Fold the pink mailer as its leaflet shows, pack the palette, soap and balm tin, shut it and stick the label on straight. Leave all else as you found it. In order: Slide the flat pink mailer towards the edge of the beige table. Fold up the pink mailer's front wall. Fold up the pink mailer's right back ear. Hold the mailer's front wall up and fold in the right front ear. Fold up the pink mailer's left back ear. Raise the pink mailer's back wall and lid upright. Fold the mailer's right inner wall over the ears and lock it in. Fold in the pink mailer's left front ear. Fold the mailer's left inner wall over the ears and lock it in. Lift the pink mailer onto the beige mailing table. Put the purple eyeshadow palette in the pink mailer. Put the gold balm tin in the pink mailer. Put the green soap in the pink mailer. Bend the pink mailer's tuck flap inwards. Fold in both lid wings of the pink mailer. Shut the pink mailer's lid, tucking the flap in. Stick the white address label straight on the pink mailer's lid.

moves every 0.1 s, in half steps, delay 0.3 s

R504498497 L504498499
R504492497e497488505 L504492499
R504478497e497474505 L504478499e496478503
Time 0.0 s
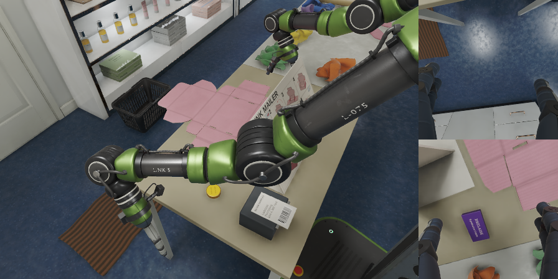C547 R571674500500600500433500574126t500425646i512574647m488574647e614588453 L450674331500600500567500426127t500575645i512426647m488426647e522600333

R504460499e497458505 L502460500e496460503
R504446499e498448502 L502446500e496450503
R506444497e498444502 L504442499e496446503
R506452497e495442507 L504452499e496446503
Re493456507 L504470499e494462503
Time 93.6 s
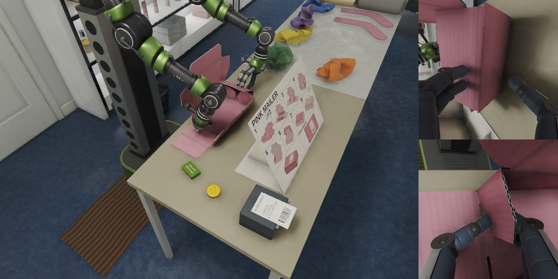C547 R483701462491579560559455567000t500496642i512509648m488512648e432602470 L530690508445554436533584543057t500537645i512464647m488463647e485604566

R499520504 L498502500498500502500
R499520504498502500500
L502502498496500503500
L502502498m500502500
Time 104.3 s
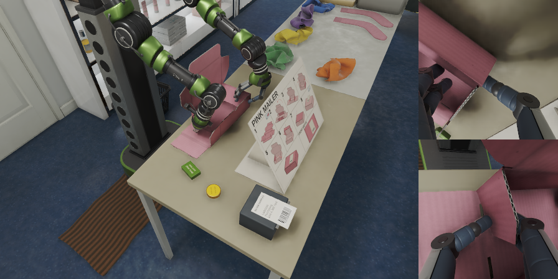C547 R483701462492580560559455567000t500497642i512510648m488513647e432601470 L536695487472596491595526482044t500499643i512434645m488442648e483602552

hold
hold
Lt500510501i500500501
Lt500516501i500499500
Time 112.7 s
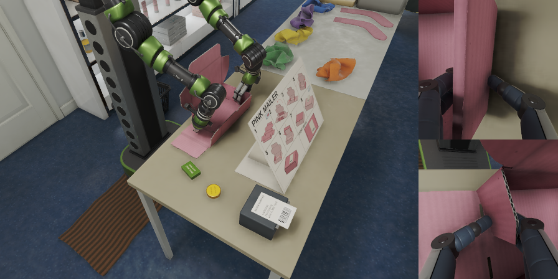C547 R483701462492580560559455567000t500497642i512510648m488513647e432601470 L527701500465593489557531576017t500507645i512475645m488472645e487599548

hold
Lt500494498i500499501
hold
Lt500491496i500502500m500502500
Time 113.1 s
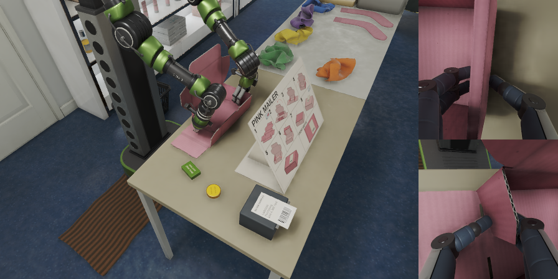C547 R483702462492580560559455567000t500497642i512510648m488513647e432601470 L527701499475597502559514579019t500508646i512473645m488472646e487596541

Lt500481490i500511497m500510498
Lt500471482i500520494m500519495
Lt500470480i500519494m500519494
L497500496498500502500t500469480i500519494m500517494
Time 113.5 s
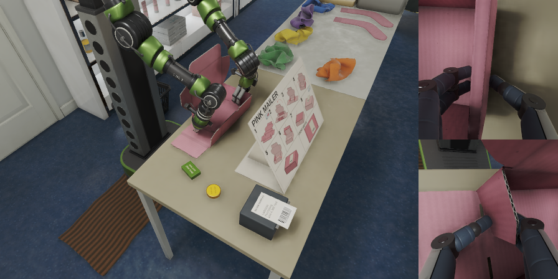C547 R483701462492580560559455567000t500497642i512510648m488513647e432601470 L527701499475597502559514579020t500508646i512472646m488471646e487596541

L497500496489500508500
L500498498480500515500
L500496500471500521500t500471481
L500496500469500523500m500516495
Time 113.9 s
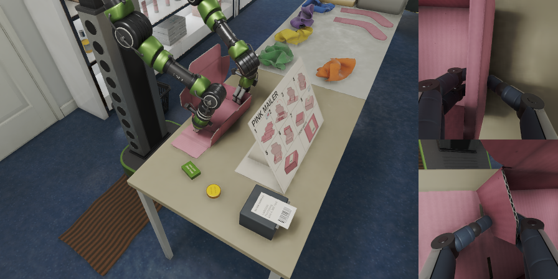C547 R483701462492580560559455567000t500497642i512510648m488513646e432601470 L527701500475597502559514579010t500504644i512478644m488478644e487596541

L498496500467500523500
L498496500469500523500i500518493m500515495
L498498498476502518500
L498496498
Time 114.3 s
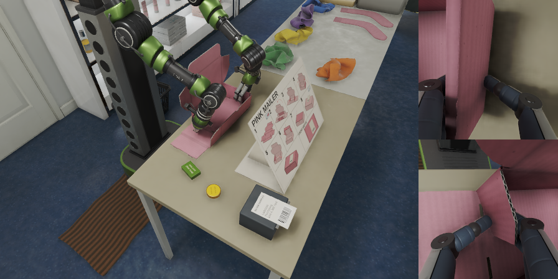C547 R483701462492580560559455567000t500497642i512509648m488513646e432601470 L527701500464592487556532576004t500501643i512480645m488480644e487598547

hold
hold
hold
L496498499500498502500t500474483i500516493m500512496
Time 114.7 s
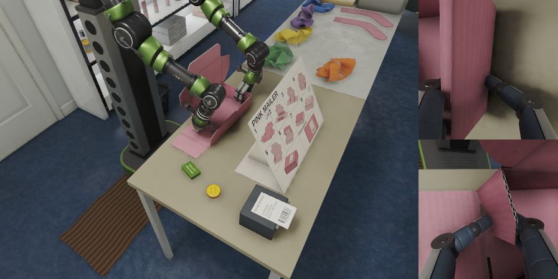C547 R483701462493580560559455567000t500497642i512509648m488513646e432601470 L527700500458588479555543571005t500503643i512480645m488481644e488599550

L495498497508498497500t500479488i500511496m500507498
L493498495513498492500t500485492i500506498m500502500
L493498493517498489500t500488494i500504498m500500501
L491500493518498487500t500490496i500502499m500499501
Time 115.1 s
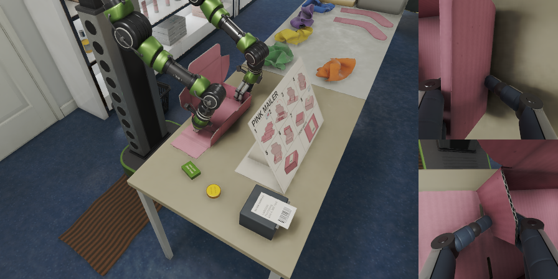C547 R483701462493580560559455567000t500497642i512509648m488513646e432601470 L527700500459589481556541572005t500502643i512480645m488481644e488599550

L491502493518500487500t500492497i500501499m500498500
L493502493515500490500t500492497i500500499m500497500
Lt500492497i500499500
Li500498500m500497500
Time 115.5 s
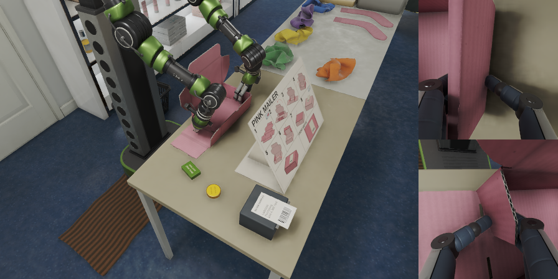C547 R483701462493580560559455567000t500497642i512509648m488513646e432601470 L527700500466594489557529576007t500503644i512479645m488479645e487599547

Lt500492497m500498501
Lt500492496m500498501
Lt500492496i500499500
Li500499501
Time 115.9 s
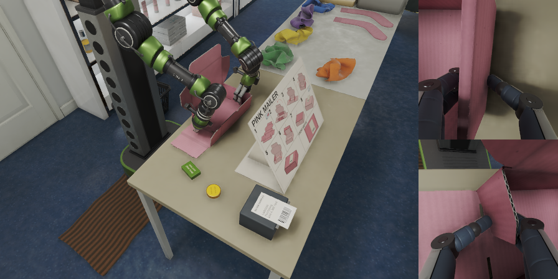C547 R483701462492580560559455567000t500497642i512509648m488513646e432601470 L527700499470595494558524578012t500506646i512478645m488476645e487598545

hold
R500500498500500500500 L500500498
hold
hold
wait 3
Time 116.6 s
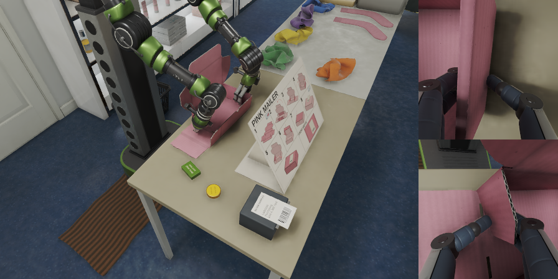C547 R483701461492580560559455567000t500496642i512509648m488512647e432602470 L528700499469595494558524578012t500504645i512476646m488475646e487598545

R498506502 L492502503
R499512504 L489502506500500500500t500494498
R497520507498502500500 L483500507
R497522507 L483500507m500499500
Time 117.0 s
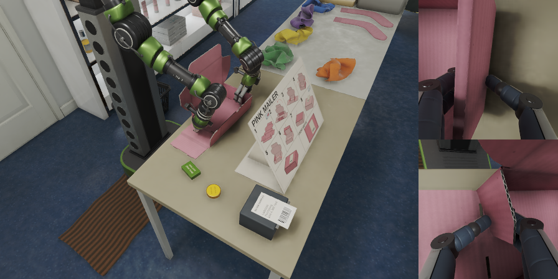C547 R483701461492580560559455567000t500496642i512509648m488511647e432602470 L528700499469595494558524578011t500504645i512476646m488475646e487598545

hold
R497520507
hold
hold
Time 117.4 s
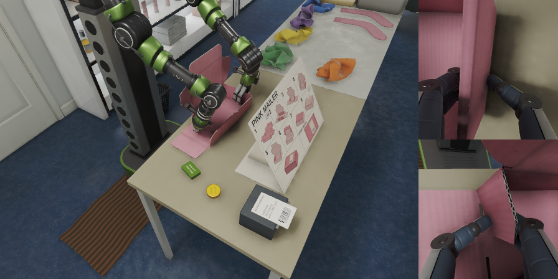C547 R483701461493580560559455567000t500496642i512509648m488512647e432601470 L527700499470595493558524578013t500505646i512476646m488475646e485599546

hold
hold
hold
hold
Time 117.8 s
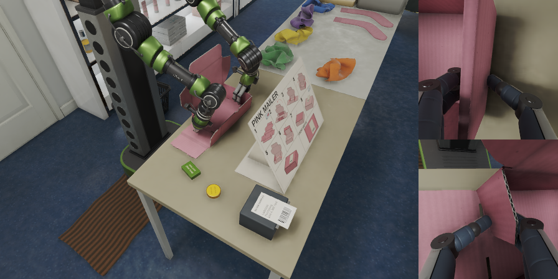C547 R483701461493580560559455567000t500496642i512509648m488512646e432601470 L526700500470595493558524578013t500505646i512476646m488474646e485599546

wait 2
L495500497500502502500t500495497m500501500
L496498490500504502500t500504498i500502500m500503500
L498496486t500512500i500504501m500506501
L500496484500506500500t500513500m500506501
Lt500512500
Lt500506500m500502500
Lt500502500
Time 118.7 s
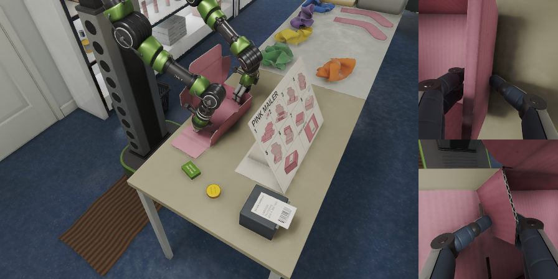C547 R483701461493580560559455567000t500496642i512509648m488512646e432601470 L526700498469595494559525577017t500511645i512478646m488476646e486598545

hold
Lt500499500
L500500500
hold
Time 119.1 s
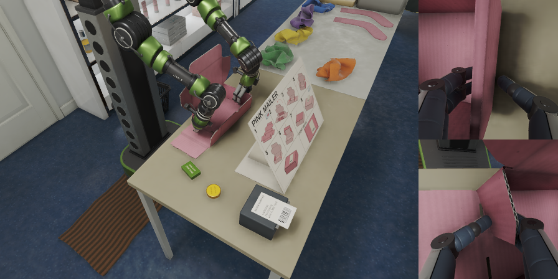C547 R483701461493580560559455567000t500497642i512509648m488512646e432601470 L526699497469595494561524575024t500521646i512480647m488480647e486598544

hold
L500500502
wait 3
L504484499502500500500
L508468497
L507446495
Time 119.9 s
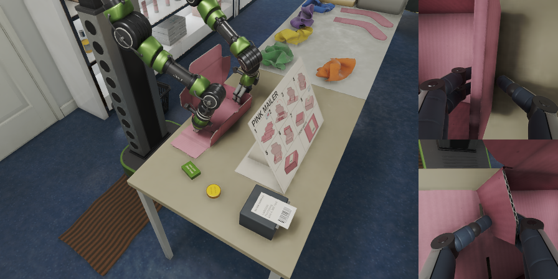C547 R483701461493580560559455567000t500497642i512509648m488512646e432601470 L526699497469595494561524576024t500521646i512480647m488480647e486598544

L504436497
L497434505497498494500
L490442516494496487500
L486450524489494479500
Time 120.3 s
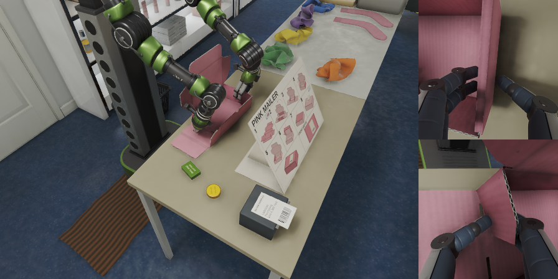C547 R483701461493580560559455567000t500497642i512509648m488512646e432601470 L527693497469595495561524576024t500521646i512480647m488480647e485599546

L484458529486494476500
L492476528489494479500
L502494524
L508512515
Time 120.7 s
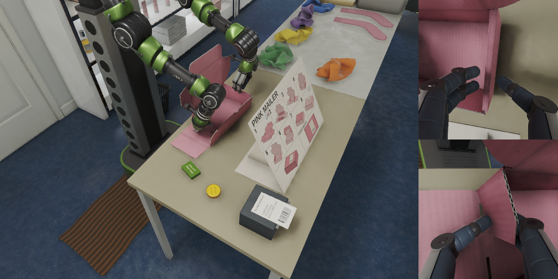C547 R483701461493580560559455567000t500497642i512509648m488512646e432601470 L526683499477597490561522576024t500521646i512480647m488480647e477604555

L507520507
L504524501
L502522500
L500524500
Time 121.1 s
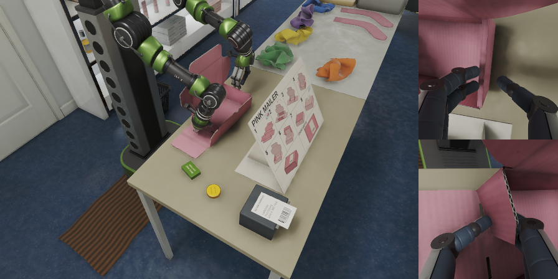C547 R483701461493580560559455567000t500497642i512509648m488512646e432601470 L526682503485598486561520577024t500521646i512480647m488480647e471607563

L500524502
L500524502
hold
hold
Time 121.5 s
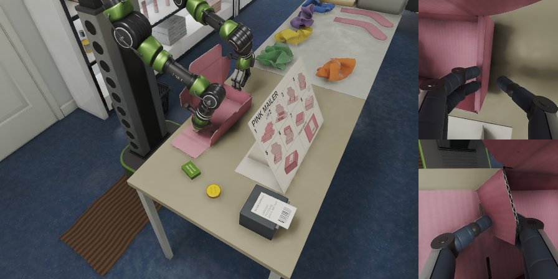C547 R483701461493580560559455567000t500497642i512509648m488512647e432601470 L526684503485598486561521576023t500521646i512481646m488481646e472606562

Lm500500502
hold
L500522502
L500526502i500500502m500500503
L500530502
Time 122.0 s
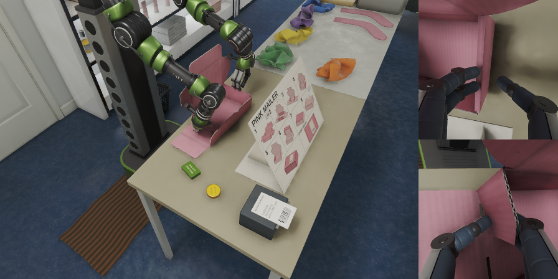C547 R483701461493580559559455567000t500497642i512509648m488512647e433601470 L526685503484598485561522576023t500521646i512480646m488481645e472606562

L500532502
L500532502504500499500
Lm500499503
hold
L501530504i500499503
L501530504m500499503
L501534504m500499503
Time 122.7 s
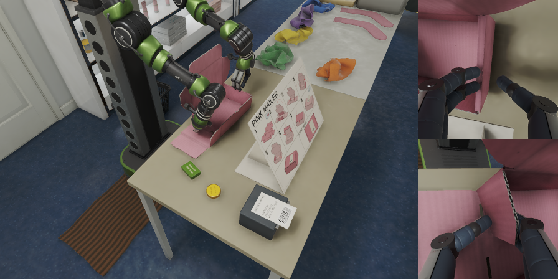C547 R483701461493580559559455567000t500497642i512509648m488512647e433601470 L526685503484597484561523576023t500521646i512481646m488481646e472606562

L501538504
hold
L499538504i500499503
L499538504
Lm500504500
Li500506500m500506498
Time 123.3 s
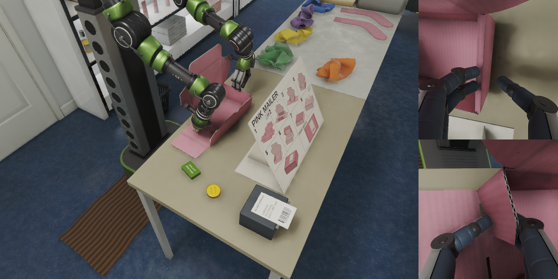C547 R483701461494580559559455567000t500497642i512509648m488512647e433601470 L526685502484597484561523575024t500521646i512480646m488480647e472606562

Li500507499m500507498
L500500502i500508499m500508497
L495486497i500509498m500508497
L491470491i500509497m500509496
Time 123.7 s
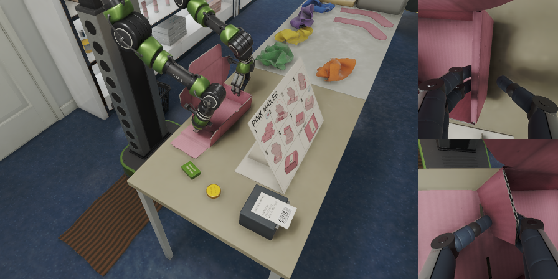C547 R483701461493580560559455567000t500497642i512510648m488512647e432602470 L526690502484598486561521576029t500521646i512475649m488476650e472606561

L495456497i500509497
L503452508i500507497m500507497
L510468515i500505497
L510488515i500499499m500499500
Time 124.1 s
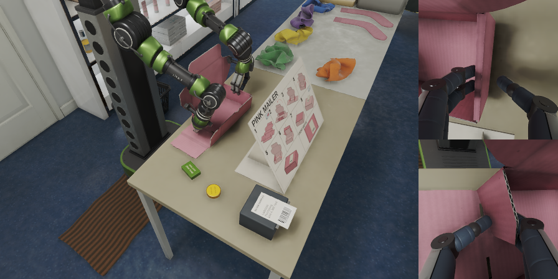C547 R483701461493580560559455567000t500497642i512510648m488512647e432602470 L525688502484598486561521576025t500521646i512479649m488479648e472606561

L507508507i500496500m500496501
L505518503i500495501
L502524500m500497501
L502524500
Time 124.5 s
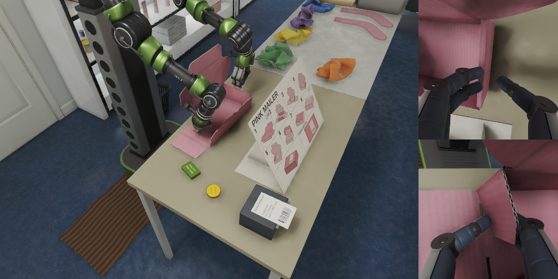C547 R483701461493580560559455567000t500497642i512509648m488512646e432601470 L526682503484598486561520576019t500521646i512486645m488485645e471607563

L500524500
L500530502
Li500499501m500498502
Lm500497503
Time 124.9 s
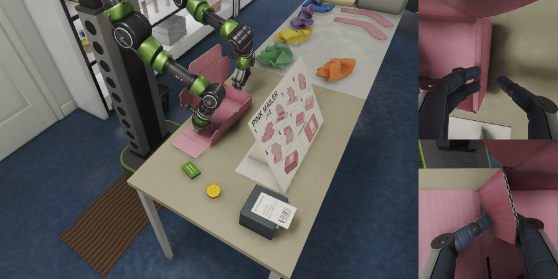C547 R483701461493580560559455567000t500497642i512509648m488512646e432601470 L526684504484598486561521576022t500521646i512481646m488482645e471606563

Li500499503
Lm500497504
L500528500i500498503m500496504
Lm500496504
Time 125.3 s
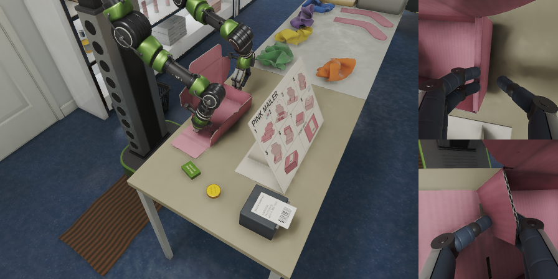C547 R483701461493580559559455567000t500497642i512509648m488512647e433601470 L526684504484598485561522576022t500521646i512481645m488482644e471606563

Li500498503
R497514507 Lm500495504
R497510507 Lm500495505
R497506509 Lm500494505
R495500509 L498530498i500497503
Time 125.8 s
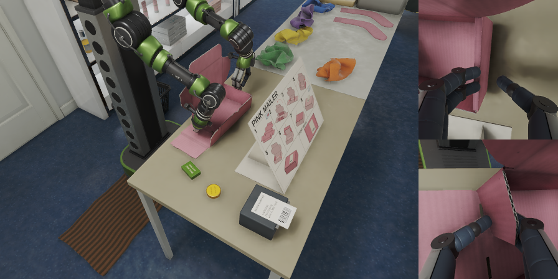C547 R483701461493580559559455567000t500497642i512509648m488512647e433601470 L526684504484597484561522576022t500521646i512481646m488482645e471606563

R495496507 L498532498i500497503
R495494505 Lm500493505
hold
R496498503 Li500496503m500492505
